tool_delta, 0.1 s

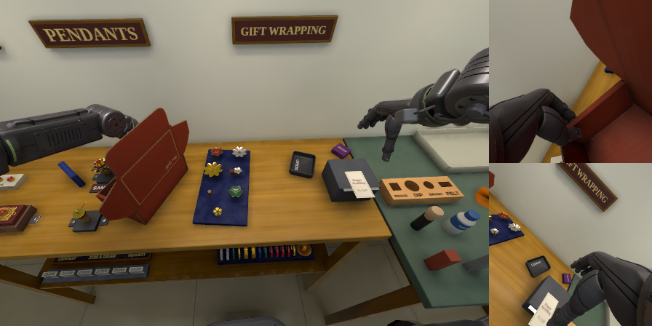R 275 307 331, 0 100 0, -9 0 100, 81, tips 13 -10 103, 18 89 104, 3 90 105, -11 90 102, -24 88 86. L -290 496 497, 0 100 0, -37 0 -93, 6, tips 13 -27 105, 18 -45 106, 3 -46 105, -10 -46 103, -24 -41 92. Base. Camera 564, 0 76 65, 100 0 0

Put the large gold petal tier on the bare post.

R500500500 L499500501500500500494t501496499i500502499m500502499r500502499l500500500 B500500500
